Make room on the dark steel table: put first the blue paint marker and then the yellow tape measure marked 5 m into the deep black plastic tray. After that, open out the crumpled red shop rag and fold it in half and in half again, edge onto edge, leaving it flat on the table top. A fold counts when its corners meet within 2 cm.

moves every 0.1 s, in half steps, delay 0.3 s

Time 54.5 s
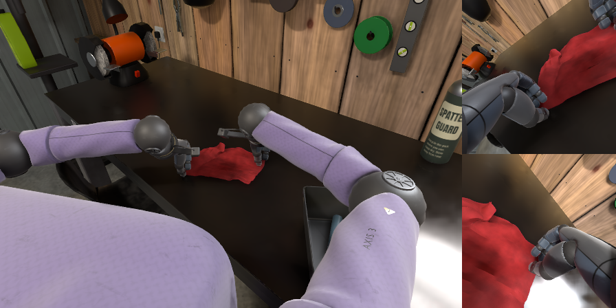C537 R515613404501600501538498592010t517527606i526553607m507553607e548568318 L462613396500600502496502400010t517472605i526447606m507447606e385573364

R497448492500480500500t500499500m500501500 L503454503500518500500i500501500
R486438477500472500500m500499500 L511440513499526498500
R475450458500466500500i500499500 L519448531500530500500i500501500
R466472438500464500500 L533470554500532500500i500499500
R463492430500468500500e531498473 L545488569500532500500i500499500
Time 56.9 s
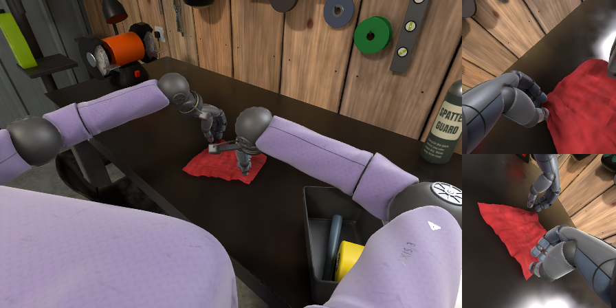C537 R503608386500600502500499600010t516527605i526553607m507553607e558568310 L483605419501600501441502419010t517473605i526447607m507447607e404565361

L497524497
L497514497
hold
hold
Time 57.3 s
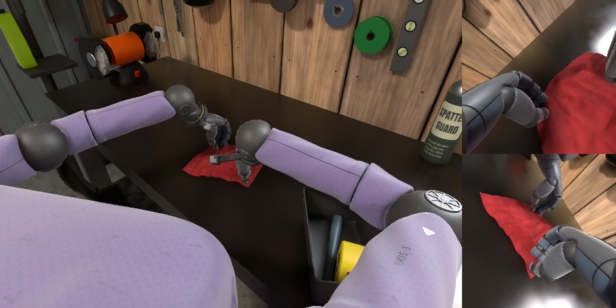C537 R503613387500600502499498600010t516527605i526553607m507553607e557570309 L484612419501600501440502420010t517473605i526447607m507447607e406568360

L497496497
hold
hold
hold
L495496498
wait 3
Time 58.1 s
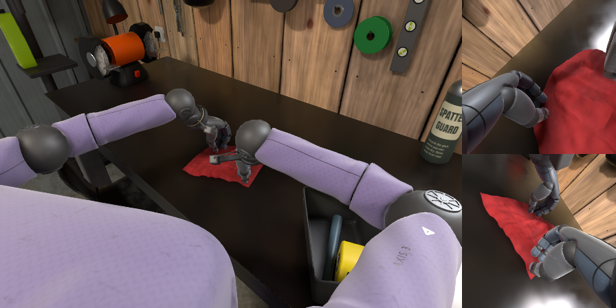C537 R503613387500600502500498600010t516527605i526553607m507553607e557570309 L484613419501600501440502420010t517473605i526447607m507447607e406568360

R499498498 L499498496
R499500498 L499500496
R499502498 L497502497
R497504499 L497502497
L497502499
hold
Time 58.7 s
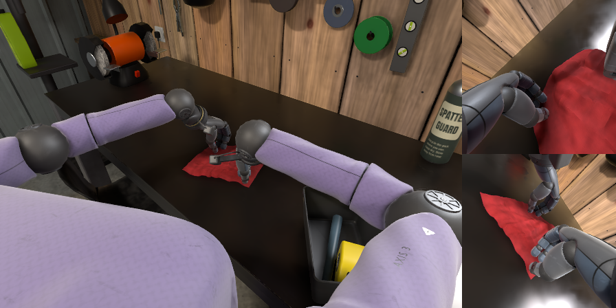C537 R503613387500600502500498600010t516527605i526553607m507553607e557570309 L484613419501600501440502420010t517473605i526447607m507447607e405568360

Rt500500501 L497500497i500499500
hold
Lt500500501
R497502491 L492500503500496500500
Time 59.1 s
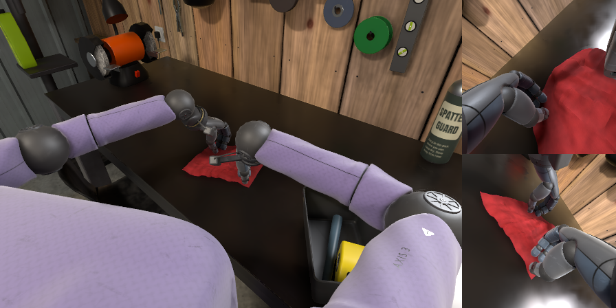C537 R503613387500600502500498600010t516527606i526553607m507553607e557570309 L484614419501600501440502420010t517473605i526447606m507447606e406569360

R495504480500504500500t501500500 L484502510500490500500
R495504472501508502500 L478502516500484500500
R493504468498508501500 L475502519501484502500t499501500
R494504470498508501500 L475502519501484502500
R492504471500506500500t501497501 L476502517500484500500t499502500
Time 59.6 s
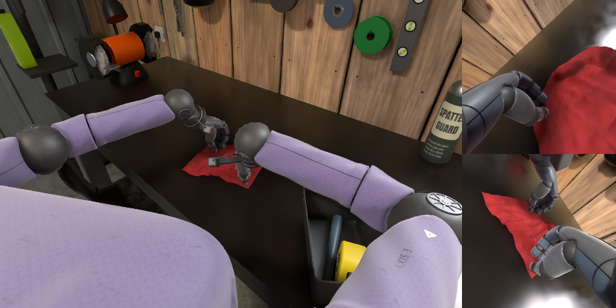C537 R502613384500600502502498600008t517529605i526553607m507553607e558570308 L482614421501600501445502416009t517472606i526447606m507447606e405568360

R494504477500504500500 L479502513500488500500
Lt498502500
Rt500496500m500500499
L496502499500498500500
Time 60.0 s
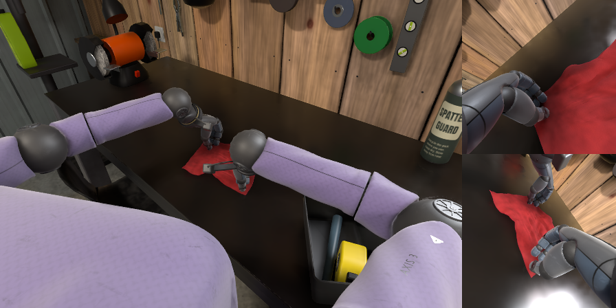C537 R501613379500600503506497600008t517529605i526553607m507553607e559571307 L479614425501600501454502411010t518472606i526447606m507447606e405568360

Rt499495501 Lt497500500
Rt499495501
Rt499494501 Lt496499500
hold
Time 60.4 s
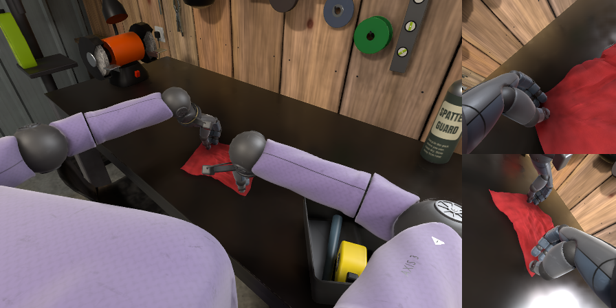C537 R501613379499600503507498600009t518529605i526553606m507553606e559571306 L478614425501600501455501411011t518474606i526447606m507447606e405568360

R498492494497504499500t499480500i500512500m500513499 L493492498501502502500t496513500i500486500m500488500
R498476494497508499500t499472499i500518500m500517499 L493476498501506502500t497522499i500480500m500487500
R500454506500514500500t500476499m500517499 L492454490502512499500t499519499i500484500m500486500
R504438524500522500500t500493500m500509500 L487438475502518499500t502509500m500492500
R508444542499524498500t500503500m500503500 L478442461500520500500t502501500
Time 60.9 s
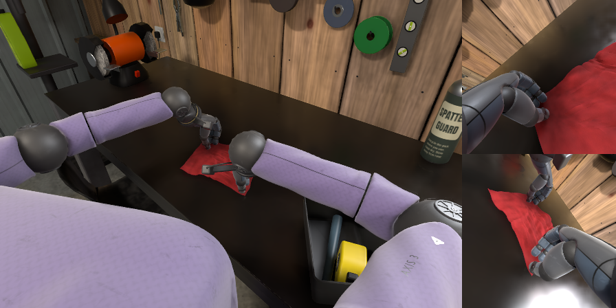C537 R501613378500600502508499600016t517524605i526555607m507555606e559571307 L478613425500600501455501411015t516475606i526445607m507445607e405568360

R511464557499522498500 L471464446500518500500
R513482557500518500500t500504500 L471484446500514500500
R510492543500512500500e474488524 L479492458498510501500t501499500e460502507
R506494525500508500500 L489492474498506501500
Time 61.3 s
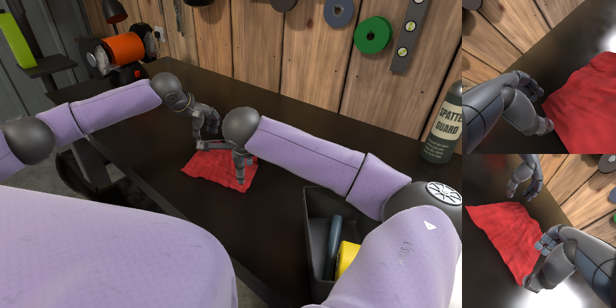C537 R503602383500600501522499598050t517505605i526571606m507571606e556566311 L475603421500600502445502417047t516492606i526430607m507430607e397565363

hold
hold
hold
hold
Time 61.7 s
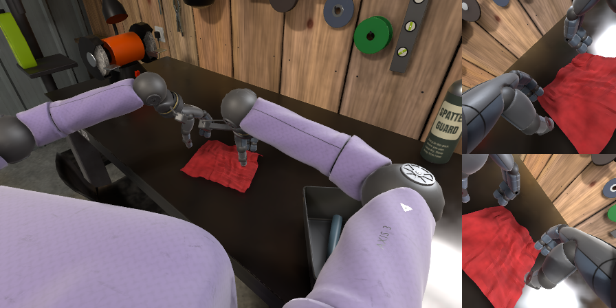C537 R505600394500600500532500595046t517509605i526571606m507571606e550564317 L471600412500600501438501421046t517491606i526429607m507429607e387565365

hold
hold
L499500498
L501500497
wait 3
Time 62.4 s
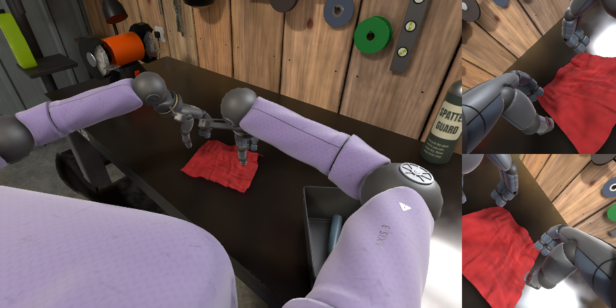C537 R505600394500600501532499595046t517509605i526571606m507571606e551564317 L471601412500600501438501421046t517491606i526429607m507429607e387565365

R508498518500494500500t500512500i500488500m500488500 L490498476502494499500t500488500i500512500m500512500
R517502538502488499500 L482502453501486497500
R521510548502486499500t500511500i500488500m500488500 L478512442499480498500t500488500i500512500m500512500
R520520546502486499500t500510500i500493500m500493500 L480520441500480500500t500490500
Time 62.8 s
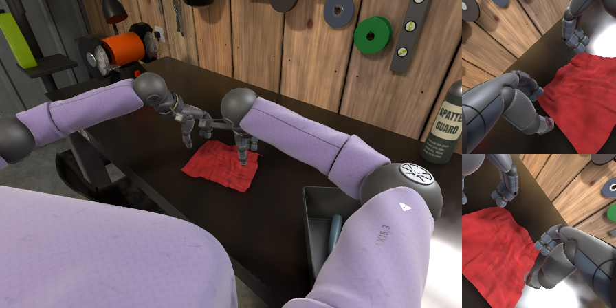C537 R505600394500600500532499595046t517509605i526571606m507571606e551564317 L471601412500600501439501421046t517490606i526429607m507429607e387565365

R515534531502490499500t500508500i500495500m500495500 L485532456500488500500t500495500i500505500m500505500
R507542514t500502500i500495500m500495500 L490542476t500497500i500505500m500505500
R501540504t500502500 L496542489500498500500t500500499i500501500m500501500
R500532500500500500500t500502499i500498499m500499499 L499534496t500493498i500505498m500503499e501512497
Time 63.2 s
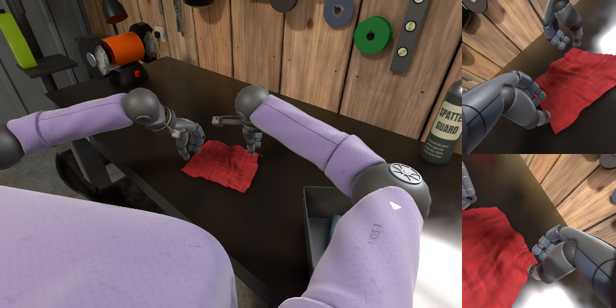C537 R510604404501600501522499597018t517523606i526557606m507557606e548565318 L467604400501600502450502414018t517476606i526443607m507443607e381568365

R499516498t501511497i500494498m500497499 L499520498t500498500i500501500m500501500
Rt500502500i500498500m500499500 Lt500494499i500505498m500503499
Rt501506499i500495499m500497500 Lt501489497i500509497m500505499
Rt501509497i500492497m500496499 Lt501490497
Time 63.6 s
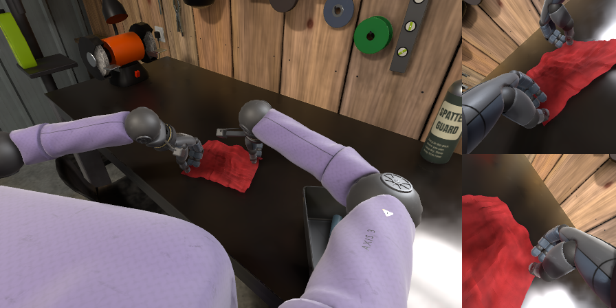C537 R511612406501600501521499598009t517528605i526553606m507553606e547570318 L466613398501600502451502413009t517472605i526447606m507447606e379573364

R499498498t501509497i500493497 Lt500504501i500497501m500497501
Rt500503499i500496499m500499500
Rt500498501i500499500
Rt499495502i500501501m500502502
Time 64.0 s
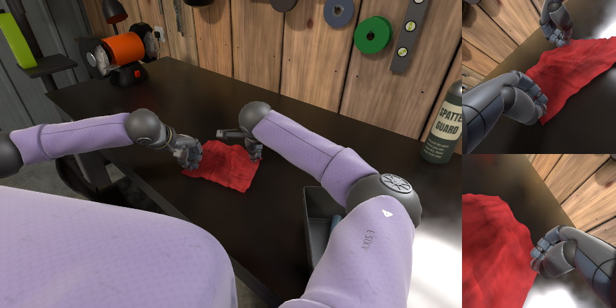C537 R511613405501600501521499598000t518537603i526547604m507547604e547570318 L466613398501600502451502413000t518464603i526452605m507452605e379573364

R499498496 L499498498
R499500498t499493502i500505501m500505501 L499500498
R499502498i500505501m500505501 L499502498
R499496498 L499498498t499501501
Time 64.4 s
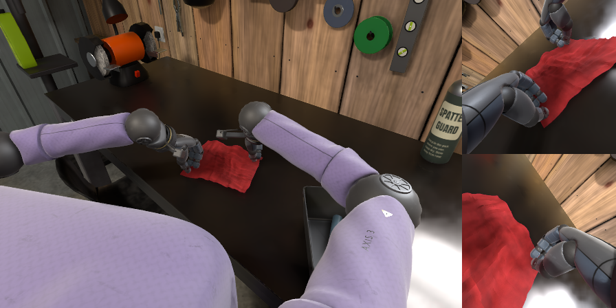C537 R511613405501600501521499598000t517533604i526548606m507548606e547570318 L466613398501600502451502413009t517472605i526447606m507447606e379573364

hold
R499496498t500498500
Lt500501500
hold
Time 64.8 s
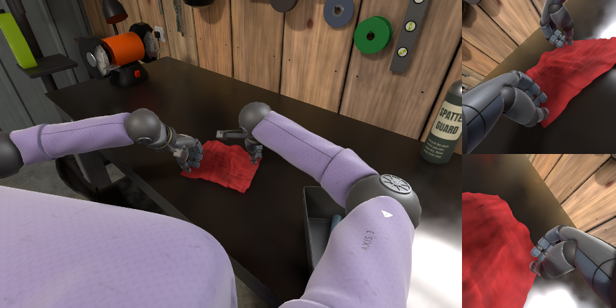C537 R511613405501600501521499598009t516528605i526553606m507553606e547570318 L467613399501600502451502413010t517472606i526447606m507447606e379573364

Lt500502500
R499498496
L499500496
R499498496
R497498497501500502500 L497500497498500501500
hold
R499498498 L499500498
hold
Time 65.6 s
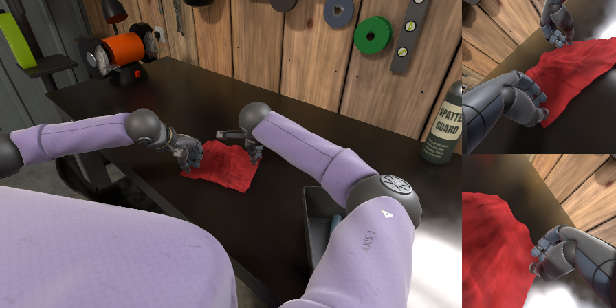C537 R511613405501600501521499598010t516527605i526553606m507553606e547570318 L466613398501600502451502413010t517472605i526447606m507447606e379573364

hold
R499500498 L499502498
R499502498t501500501
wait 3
Rt501500500
R506502498500504500500 L497502497t500501501
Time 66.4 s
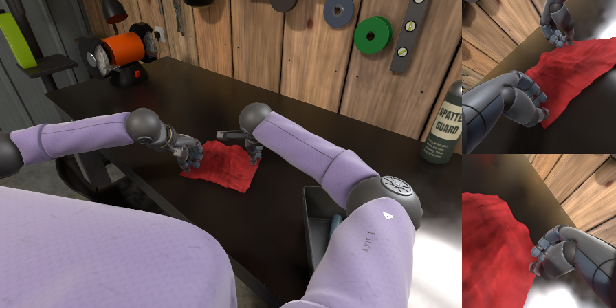C537 R511613405500600502521498598010t517528606i526553606m507553606e547571318 L466613398501600501451501413011t517473605i526447606m507447606e379573364

R514502497499508498500 L494502496
R520502497499510498500 L492502494
R520502497502510499500 L492502494503500501500
R520502497502510499500 L492502494
R520502497499510498500t499499500 L492502494t499503500
R514502497 Lt499504500
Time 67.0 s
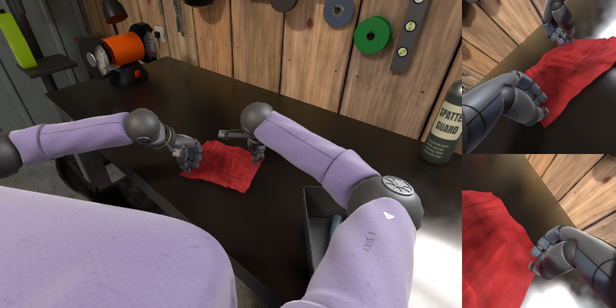C537 R514613405501600501527499596009t518528606i526553606m507553606e548571317 L466613398501600501451502413009t517471606i526447606m507447606e378573364

R508502497500504500500t498499500
R503502497 L497502497
Lt499504501
Rt498496499i500504500m500504500 Lt499508501i500496500m500496500
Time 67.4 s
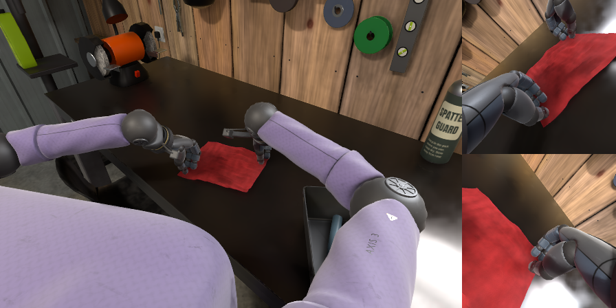C537 R516613405501600502532498595009t518528606i526553606m507553606e549571317 L465613397501600502451502413009t517472605i526447606m507447606e377573364

R501488497t498482499i500515500m500515500 L497488499500502500500t499522500i500484500m500484500
R501468496499498498500t498476498i500518500m500516500 L499468498498506501500t499527499i500483500m500484500
R491446486t499481499m500514500 L505446509500510500500t500520499m500487500
R480436471500498500500t500493500 L514436523500512500500t500505500
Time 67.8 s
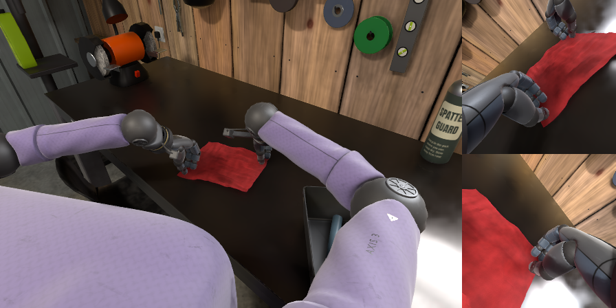C537 R517613405501600502532498595010t517527605i526553606m507553606e549571317 L464613397501600502451502413011t517473605i526446606m507446606e377573364

R468450456500498500500t501501501 L526448540500512500500t500496500
R461472448500498500500 L532470550500512500500
R467488452500498500500e510494492 L528486545499510498500
R476492466 L520492533
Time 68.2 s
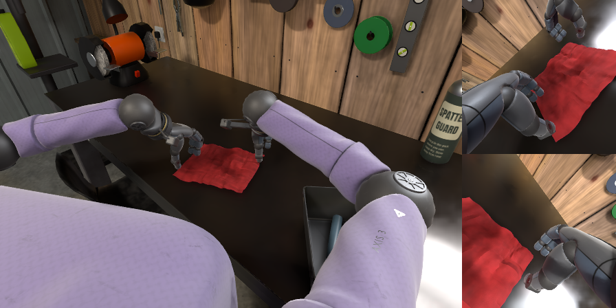C537 R514602401501600502531498595049t516507605i526571607m507571607e551566316 L467603401500600501444501417051t516496605i526430606m507430606e381567365

R485494480 L510494516502502499500
L501496504
hold
L497498499500500500500
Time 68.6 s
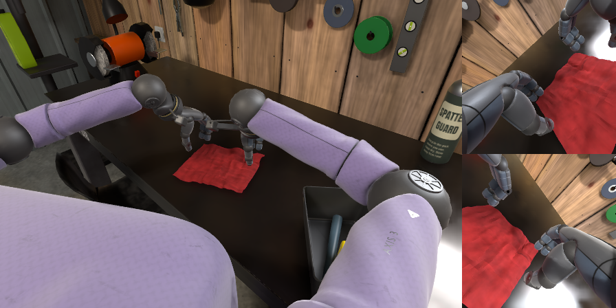C537 R508600393501600502530498595047t517509606i526571607m507571607e553565315 L472600410501600501440501420047t516491605i526429606m507429606e387565365

hold
R497498499500498500500 L499498496
R492510501500492500500 L492510488500492500500
R486528503500486500500 L485528480500482500500
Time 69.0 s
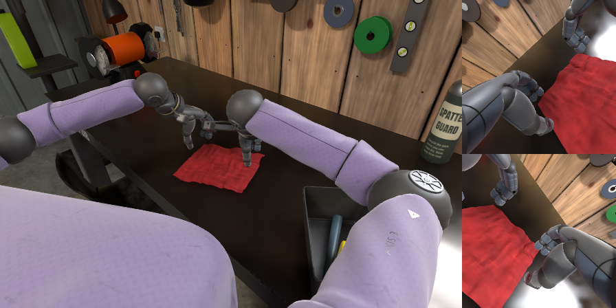C537 R507600392501600502530498595047t517509606i526571607m507571607e553565315 L472600411501600501439501421047t516491605i526429606m507429606e387565365

R486540503498486501500 L483540481500484500500e485518499
R490544501 L487544487500490500500
R494538500501498502500 L493540492500494500500
R497532497 L498534494
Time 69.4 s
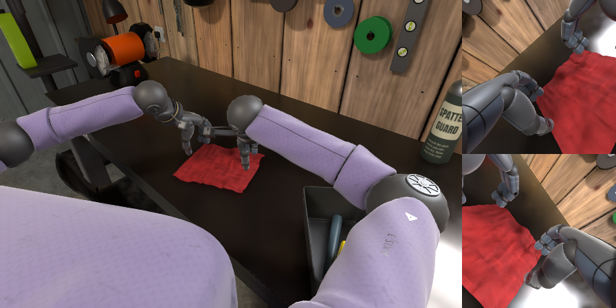C537 R506604393501600501523499597047t517509606i526571607m507571607e552567315 L470604408501600501446501416047t516491605i526429606m507429606e386567365

R499518498 L499520498
R499506498 L497506499
hold
hold
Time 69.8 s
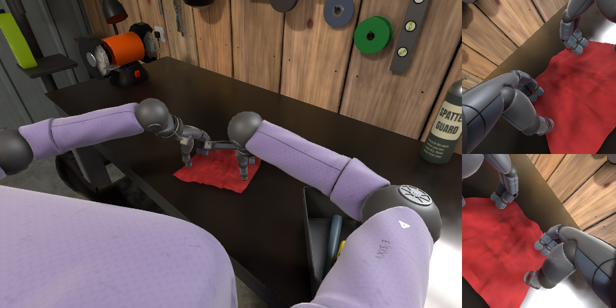C537 R505613393500600501521499598047t517509606i526571607m507571607e552572314 L469613407501600501449501414047t516491605i526429606m507429606e384571364

L499498498
R499500498 L499500498
R499504498 L499504498
R499506498 L499506498t501499500
R499508498 L499508498
Rt500501500
hold
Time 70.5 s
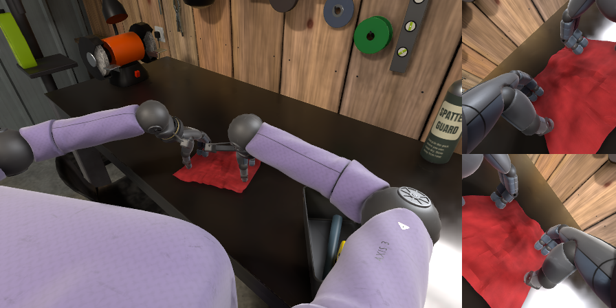C537 R505613393500600501521499598047t517509606i526571607m507571607e552572314 L469614407501600501449501414047t516491605i526429606m507429606e384572364

hold
Rt500506500i500495500m500495500 Lt501494500i500505500m500505500
hold
Ri500495500m500495500 Li500505500m500505500
Rt501505500i500495500m500495500 Lt501495500i500505500m500505500
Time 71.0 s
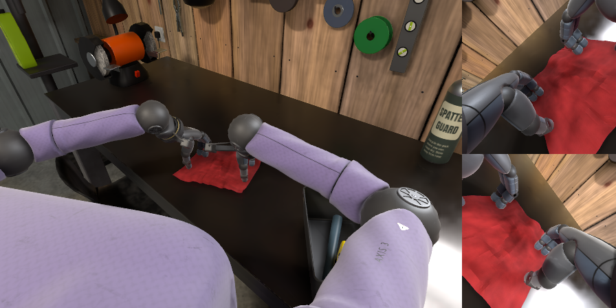C537 R505613393500600501521499598047t516509605i526571607m507571607e551572314 L469614407500600501449501414047t516492605i526429606m507429606e385572364

Ri500495500m500495500 Lt501495500i500505500m500505500
Rt501505500i500495500m500495500 Li500505500m500505500
Ri500495500m500495500 Lt500495500i500505500m500505500
Rt500505500i500495500m500495500 Li500505500m500505500
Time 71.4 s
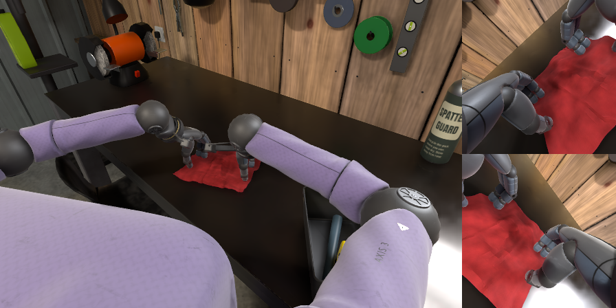C537 R505613393500600501521499598036t516512605i526564607m507564607e551572314 L469614407501600501449501414036t516487605i526436606m507436606e385572364

Rt500505500i500495500m500495500 Lt500496500i500505500m500505500
Rt500499500i500495500m500495500 Lt501501500i500505500m500505500
Ri500495500m500495500 Li500505500m500505500
Ri500495500m500495500 L497510499i500504500m500504500
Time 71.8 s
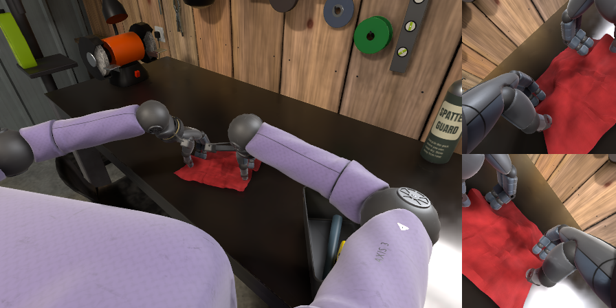C537 R505613393500600501521499598027t516515605i526558606m507558606e551572314 L469614407501600501449501414027t516484605i526442606m507442606e385572364

Ri500495500m500495500 Li500504500m500504500
Ri500495500m500495500 L497508497i500504500m500504500
Ri500496500m500496500 Li500504501m500504501
Ri500496500m500496500 Li500504501m500504501
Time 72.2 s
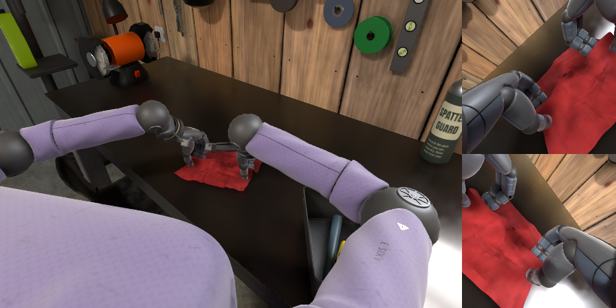C537 R505613394500600501521499598023t516515605i526553606m507553606e551572314 L470614407501600501449501414023t516485605i526447606m507447606e385572364

Ri500496500m500496500 Li500504500m500504500
Ri500496500m500496500 Li500505500m500505500
Ri500496500m500496500 Li500505500m500505500
Ri500496500m500496500 Li500504500m500504500
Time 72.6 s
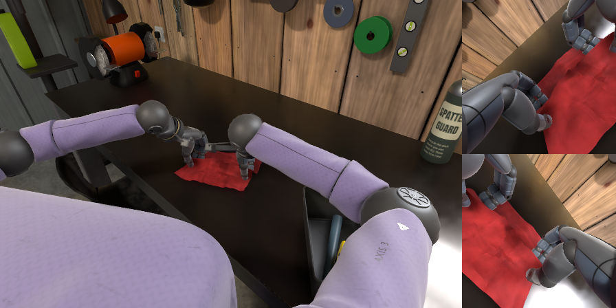C537 R505613394500600501521499598017t516515605i526547606m507547606e551572314 L470614407501600501449502414017t517485605i526453606m507453606e384572364

Ri500496500m500496500 Lt500495500i500501500m500499500
Rt501508500i500498499m500499500 Lt501489499i500503498m500501499
R499510496t501515498i500496497m500498499 L497510497t501483497i500507496m500503498
Rt502520496i500492495m500497498 Lt502483497i500509496m500504498
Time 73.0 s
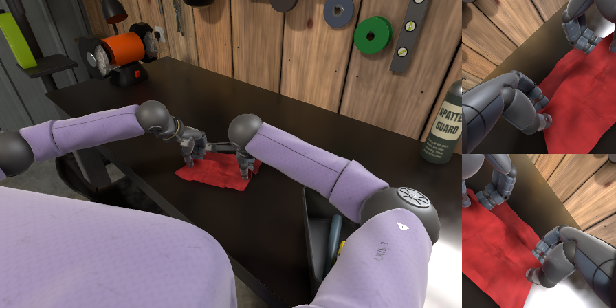C537 R505613394500600501521499598012t516515605i526542606m507542606e551572314 L470614407501600501449502414011t517485605i526458606m507458606e384572364

Rt502518496i500491495m500496498 L497508499t501487497i500509496m500504499
R501508497i500492496 Lm500504499
Lt501487497m500504499
Ri500491496m500496499 Li500509496m500505499
